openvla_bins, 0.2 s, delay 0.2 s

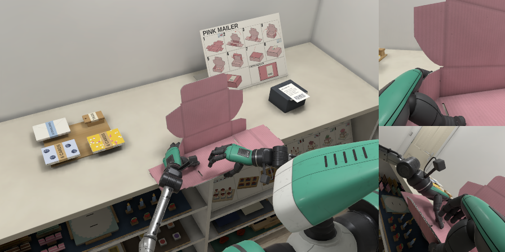R 104 150 1391, -54 52 67, -79 -59 -17, 53, tips 15 12 124, 21 79 126, 4 80 126, -12 80 122, -28 82 109. L -6 115 1492, 50 11 86, 51 77 -39, 72, tips 32 -5 124, 21 -91 125, 4 -91 125, -12 -87 121, -26 -87 110. Base. Camera 1890, 2 -75 -66

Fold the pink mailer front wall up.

121 115 139 119 156 136 103 128 128 128 128 128 128 128 128 128 128 128 128 128 128 128 128 128 128 128 128 128 200 128 128 128 128 128 128 128 128 128 128 128 128 128 128 128 128 128 128
